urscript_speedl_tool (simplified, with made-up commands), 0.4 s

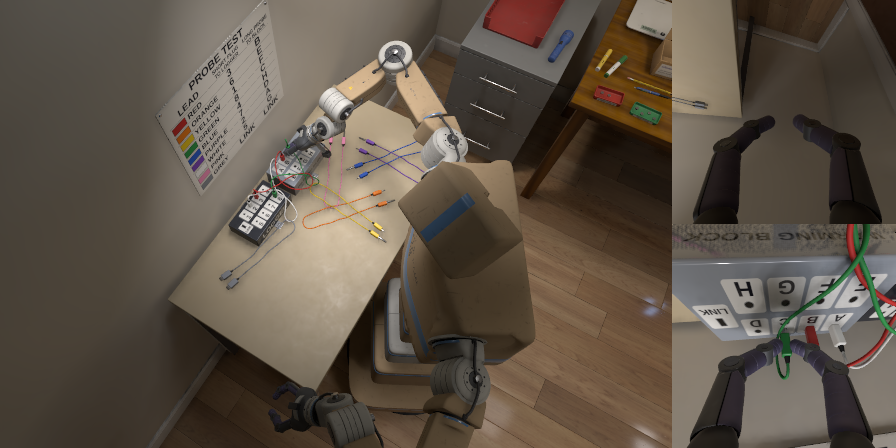R -170 1296 895, -57 79 23, -51 -13 -85, 5, tips 0 -9 146, 0 13 147. L -166 1224 108, -66 73 15, -21 1 -98, 20, tips 0 18 146, 0 -18 147. Base. Camera 1389, -2 90 43, 100 2 0

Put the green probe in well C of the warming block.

right: speedl(in_tool([0.015, -0.003, 0.019, 0.00, 0.00, 0.00]), a=5)
right: rq_move(255)
right: set_thumb([0.000, 0.004, -0.003])
right: set_index([0.000, -0.009, -0.008])
left: speedl(in_tool([0.000, 0.000, 0.000, 0.00, 0.00, 0.00]), a=5)
left: rq_move(215)
left: set_thumb([0.000, 0.000, 0.000])
left: set_index([0.000, 0.000, 0.000])
set_base([0.000, 0.000, 0.000])
